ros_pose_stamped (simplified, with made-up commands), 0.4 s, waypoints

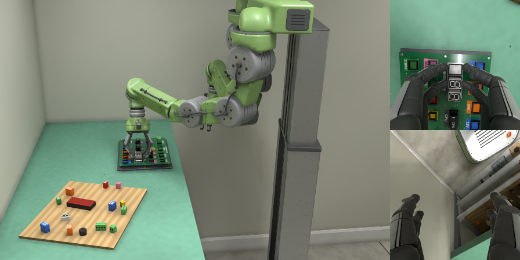R 189 -439 44, 0 0 -100, 50 87 0, 126, tips 18 -74 147, 18 74 147, -18 74 147, -18 -74 147. L 475 -60 43, -5 25 -97, 98 20 0, 25, tips 18 21 147, 18 -21 146, -18 -19 146, -18 20 146. Base. Camera 182 1585 805, 4 -93 -37, -100 -5 2
right_pose: {position: {x: 0.1894, y: -0.4388, z: 0.0435}, orientation: {x: 0.258, y: 0.966, z: 0.002, w: 0.001}}
right_gripper: {position: 0.1261}
right_thumb: {thumb_x: 0.0184, thumb_y: -0.0738, thumb_z: 0.1467}
right_index: {index_x: 0.0184, index_y: 0.0737, index_z: 0.1467}
right_middle: {middle_x: -0.0184, middle_y: 0.0737, middle_z: 0.1467}
right_ring: {ring_x: -0.0184, ring_y: -0.0737, ring_z: 0.1467}
left_pose: {position: {x: 0.4750, y: -0.0601, z: 0.0430}, orientation: {x: -0.626, y: -0.769, z: -0.083, w: 0.102}}
left_gripper: {position: 0.0255}
left_thumb: {thumb_x: 0.0184, thumb_y: 0.0209, thumb_z: 0.1466}
left_index: {index_x: 0.0184, index_y: -0.0206, index_z: 0.1461}
left_middle: {middle_x: -0.0184, middle_y: -0.0194, middle_z: 0.1458}
left_ring: {ring_x: -0.0184, ring_y: 0.0199, ring_z: 0.1462}
base: {forward: 0.0000, left: 0.0000, turn_left: 0.000}

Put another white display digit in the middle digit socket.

right_pose: {position: {x: 0.1893, y: -0.4390, z: 0.0434}, orientation: {x: 0.258, y: 0.966, z: 0.002, w: 0.001}}
left_pose: {position: {x: 0.4755, y: -0.0598, z: 0.0448}, orientation: {x: -0.626, y: -0.768, z: -0.083, w: 0.102}}
left_gripper: {position: 0.0319}
left_thumb: {thumb_x: 0.0184, thumb_y: 0.0247, thumb_z: 0.1466}
left_index: {index_x: 0.0184, index_y: -0.0241, index_z: 0.1462}
left_middle: {middle_x: -0.0184, middle_y: -0.0247, middle_z: 0.1464}
left_ring: {ring_x: -0.0184, ring_y: 0.0240, ring_z: 0.1466}
